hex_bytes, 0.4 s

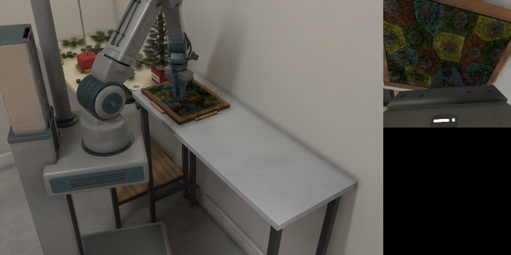R -53 809 1440, 0 100 0, 77 0 -64, 22. Camera 1621, 0 55 83, 100 1 0

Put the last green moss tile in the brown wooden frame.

7F88056BD800800800AC6
